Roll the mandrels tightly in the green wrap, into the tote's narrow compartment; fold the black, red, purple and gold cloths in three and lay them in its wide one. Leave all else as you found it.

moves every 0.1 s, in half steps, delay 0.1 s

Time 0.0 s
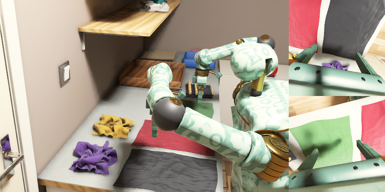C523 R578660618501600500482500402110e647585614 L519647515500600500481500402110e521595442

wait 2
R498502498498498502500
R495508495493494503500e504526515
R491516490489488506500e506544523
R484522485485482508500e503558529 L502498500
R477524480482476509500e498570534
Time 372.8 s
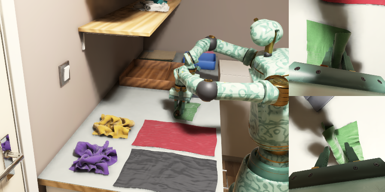C523 R568672657498600500586502450044e605610718 L554683627500600500406500534024e572623556

R519496497499534504500
R519496497500536502500
R519498497500536502497
R519498497499536504500
R516498499497534504500
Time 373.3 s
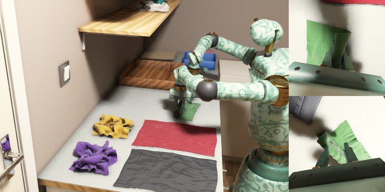C523 R572671657495600501568504427042e607605719 L554683627500600500406500534024e572623556

R516498499497532504500
R517500497500532502500
R515500496500530502500
R515502496497530504500
R517504497497532504500
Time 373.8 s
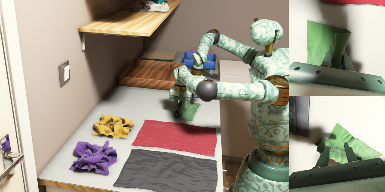C523 R576672656492600502540505409041e609600719 L554683627500600500406500534024e572623556

R517506497497534504500
R517510495495536503500
R517512495495536505500
R517512497497534506500
R517512497497534506497
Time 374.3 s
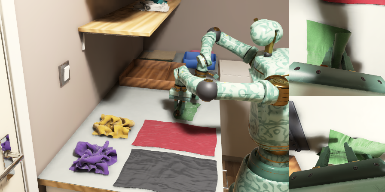C523 R581674655489599502509503400041e610597718 L554683627500600500406500534024e572623556

R517514497495534505497
R515514496495532505500
R515514496495530505500
R515512496497528504500
R513510496497524504500
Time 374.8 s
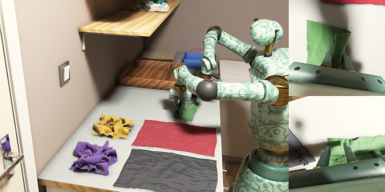C523 R585678654485599503479499402038e610594716 L554683627500600500406500534024e572623556

R509508497497520504500
R509508497497516504500
R507506497498510502500
hold
hold
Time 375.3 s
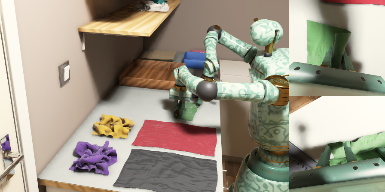C523 R587680653483599503464497407038e609593714 L554683627500600500406500534024e572623556

hold
R500502502500502498500
R497508504499502496500
R495512503499504492500
R493514503498504489500
R493514503498504489500
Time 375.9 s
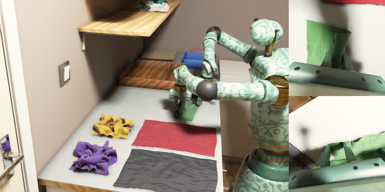C523 R586682654488599503462498407038e609595715 L554683627500600500406500534024e572623556

R493512505497504491500
R495510505499504494500
R498508502499502494500
R498504500
hold
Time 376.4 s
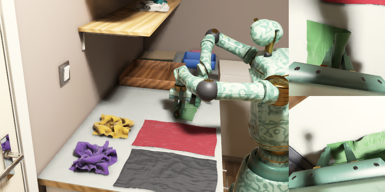C523 R584685655495600501459499409038e607599716 L554683627500600500406500534024e572623556

hold
hold
R502502500
R502504500
R500504500
R500506500
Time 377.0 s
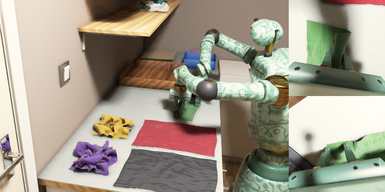C523 R584686655495600501460499409038e607599716 L554683627500600500406500534024e572623556

hold
hold
hold
R500504500500500500494
hold
hold
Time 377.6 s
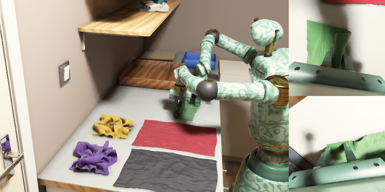C523 R584686655495600502460500409033e607599715 L554683627500600500406500534024e572623556

hold
R500504500500500502495
hold
R500504500500500500495
hold
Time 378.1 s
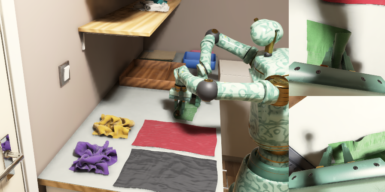C523 R584686655495600502460500408024e607599715 L554683627500600500406500534024e572623556

R500504498498500500495
hold
R500504500500500502495
hold
R500504500500500500495
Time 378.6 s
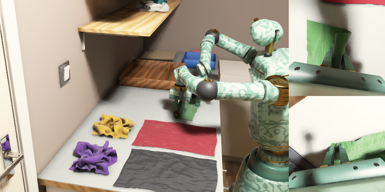C523 R584686655495600501460499408015e607599716 L554683627500600500406500534024e572623556

hold
R500504498500500500497
hold
R502506500500500500497
hold
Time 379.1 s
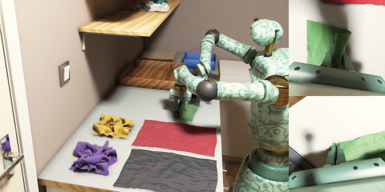C523 R584686655495600501460499408002e607599715 L554683627500600500406500534024e572623556

R502504500
hold
hold
R502506500500500500504
hold
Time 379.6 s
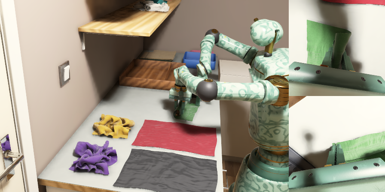C523 R584686655495600501460499408002e607599716 L554683627500600500406500534024e572623556

hold
hold
hold
R502500500
R504500501
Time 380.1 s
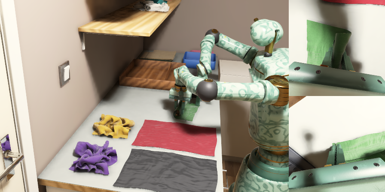C523 R584686655495600501460499408002e607599716 L554683627500600500406500534024e572623556

R504500499
R504498499
R506498499
R507498497
R507498497
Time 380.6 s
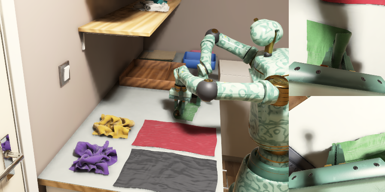C523 R585685655495600501460499408002e607599716 L554683627500600500406500534024e572622556

R507498497
R507500497
R507500497
R509500497
hold
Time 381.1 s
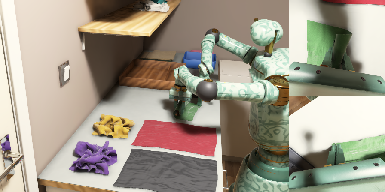C523 R587685654495600501460499408002e607598715 L554683627500600500406500534024e572622556

R504498499
hold
hold
hold
hold
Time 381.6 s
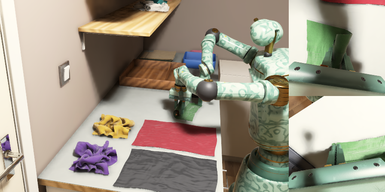C523 R587685654495600501460499408002e608598715 L554683627500600500406500534024e572622556

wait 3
R502500500
L500502500500500500503
L498502500
L498502502500500500503
L498498502
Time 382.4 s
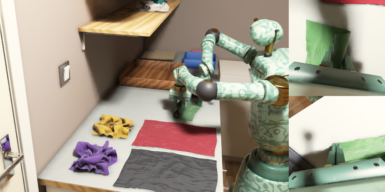C523 R587685654495600501460499408002e607598715 L553684627501600500406501534030e572623557

L498498502500500502503
L498498502
L498498502500500500504
L498498502
L498500500500500500504
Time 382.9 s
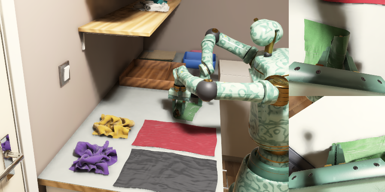C523 R587685654495600501460499408002e608598715 L553683627500600500406500534037e572623557

L498500500
L498498502500500500503
L498498502
L498498502500500500504
L498500500
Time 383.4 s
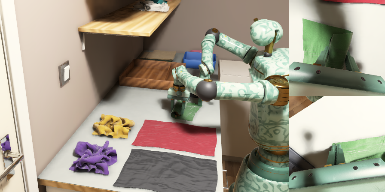C523 R587685654495600501460499408002e608598715 L552683627500600500406500534049e572623558

L498500500500500500504
L498500502
L498498502502500500503
L498498502
L498498500
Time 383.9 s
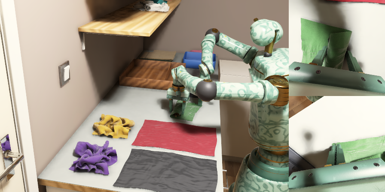C523 R587685654495600501460499408002e608598715 L551684628500600500406500534055e572623558

hold
hold
L500486500
L500474500500500500503
L500464498
L500462498
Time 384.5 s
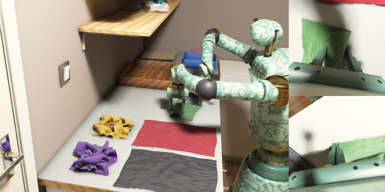C523 R587685654495600501460499408002e608598715 L550681628500600501406500534059e572622558

L500466498
L502474498
L503482496498498502500
L503490494500494502497
L505496493500488500500
